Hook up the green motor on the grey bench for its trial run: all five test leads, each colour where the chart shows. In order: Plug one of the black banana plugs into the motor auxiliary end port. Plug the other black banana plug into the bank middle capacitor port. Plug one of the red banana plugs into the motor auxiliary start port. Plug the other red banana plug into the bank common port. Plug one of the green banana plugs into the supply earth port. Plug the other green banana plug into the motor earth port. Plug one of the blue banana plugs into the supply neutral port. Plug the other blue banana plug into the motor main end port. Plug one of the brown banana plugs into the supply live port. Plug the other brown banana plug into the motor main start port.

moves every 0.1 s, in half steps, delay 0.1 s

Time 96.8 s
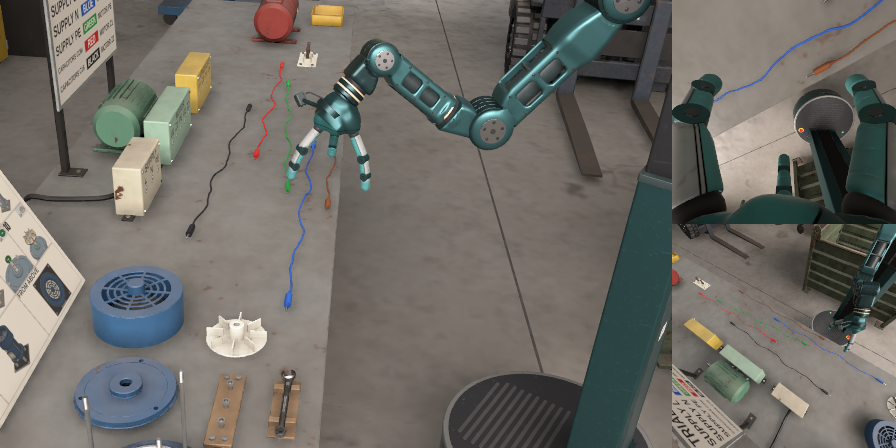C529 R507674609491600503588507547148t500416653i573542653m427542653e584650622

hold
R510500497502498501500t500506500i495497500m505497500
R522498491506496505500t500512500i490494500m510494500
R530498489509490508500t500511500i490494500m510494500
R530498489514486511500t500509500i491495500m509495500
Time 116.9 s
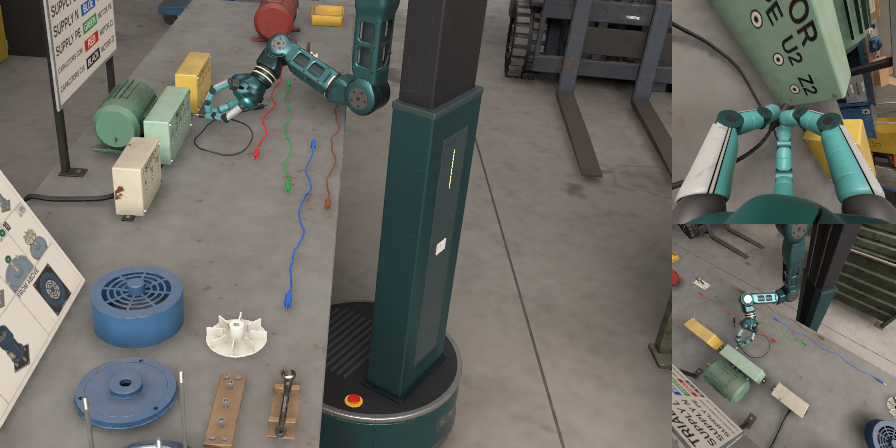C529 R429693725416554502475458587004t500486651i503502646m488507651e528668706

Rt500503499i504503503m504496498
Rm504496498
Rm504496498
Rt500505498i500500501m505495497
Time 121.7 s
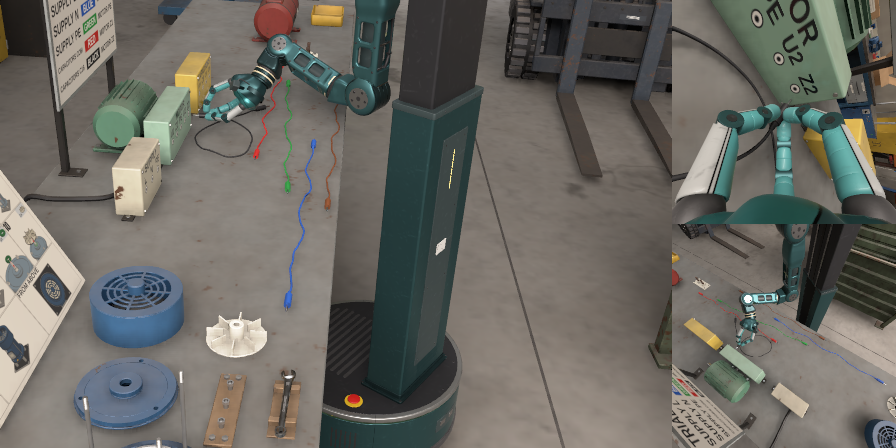C529 R429693726416554502475458587007t500486652i507504649m488507652e528668705

Rm505495497
Rm505495497
Rm505495497
Rm505495497
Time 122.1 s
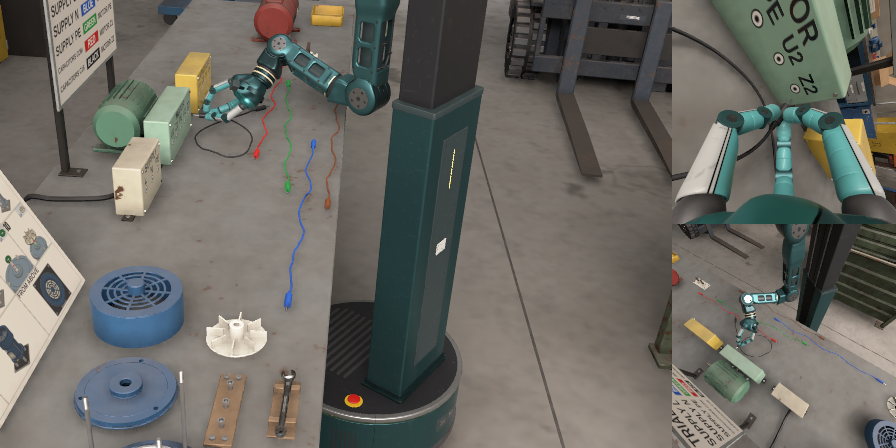C529 R429693726416554502475458587007t500486652i507504649m488507652e528668705

Rm505495497
Rm505495497
Rm505495497
Rm505495497
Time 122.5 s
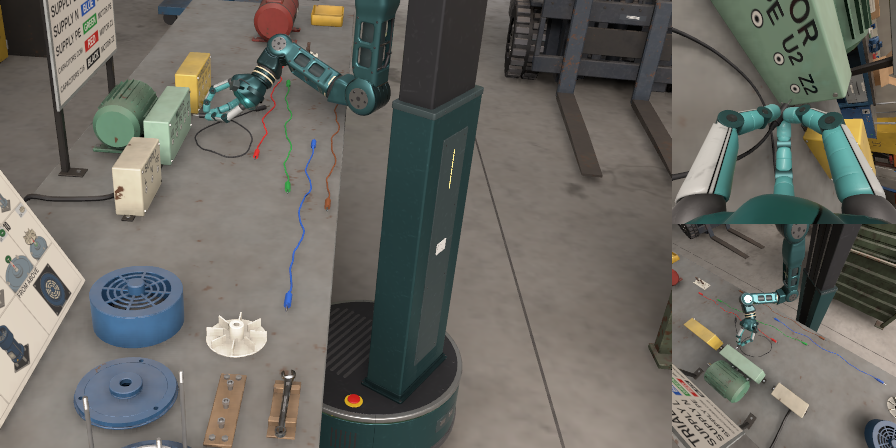C529 R429693726416554502475458587007t500486652i507504649m488507652e528668705

Rm505495497
Rm505495497
Rm505495497
Rm505495497
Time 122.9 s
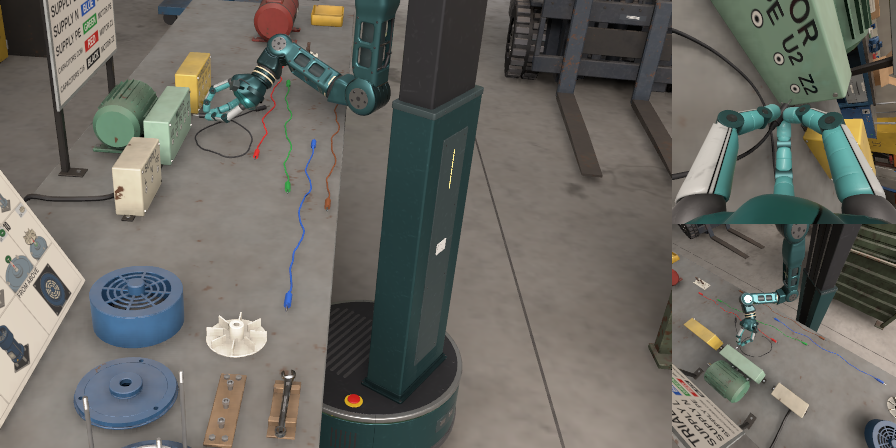C529 R429693726416554502475458587007t500486652i507504649m488507652e528668705

Rm505495497
Rm505495497
R499498496m505495497
R498496492m505495497
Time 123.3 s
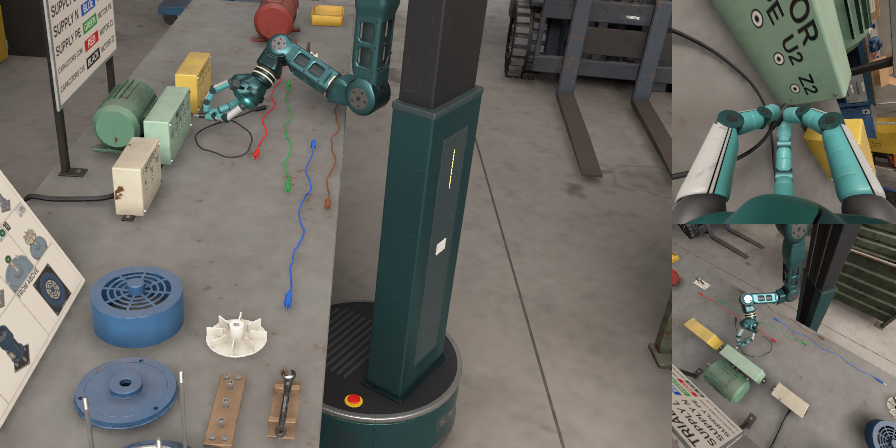C529 R429693725416554502475458587007t500486652i507504649m488507652e528668705

R497494490m505495497
R497492490m505495497
R494494494m505495497
R493498498m505495497
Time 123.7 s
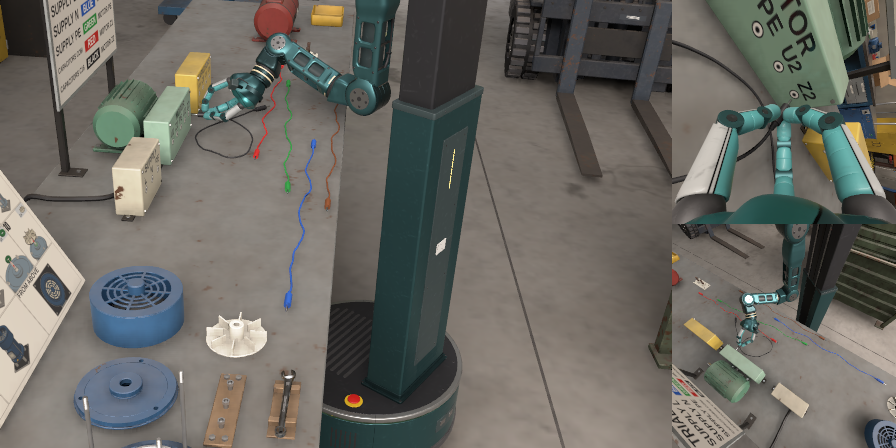C529 R428691723416554502475458587007t500486652i507504649m488507652e528668705

R492500501m505495497
R492500501m505495497
R492498501m505495497
R492498501m505495497
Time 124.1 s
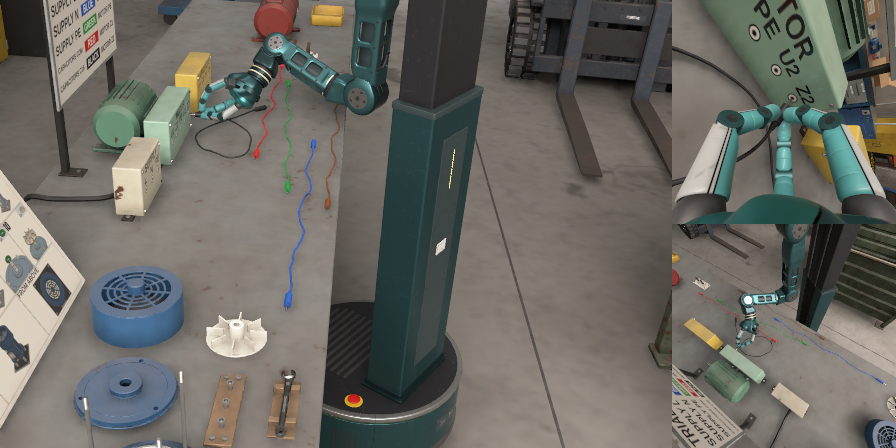C529 R427691723416554502475458587007t500486652i507504649m488507652e527668706

R494500500501500502500t500505498i499499499m506494497
R494500500t500506497i497498498m507493496
Rt500507497i496498497m509493495
Rt500509496i495497497m510492494
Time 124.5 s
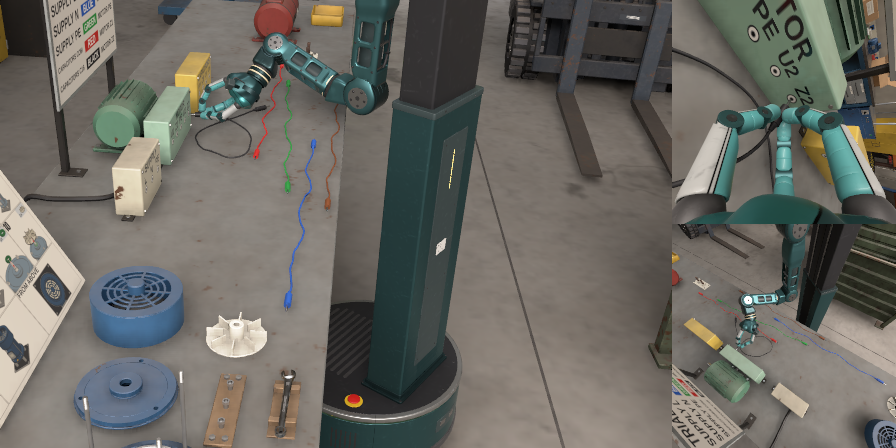C529 R426691723416554502476458587005t500486652i504502648m488507651e527668706

Rt500510496i495497497m512491493
R498500501m512491493
R504500501t500510495m512491492
R506498498m512491492
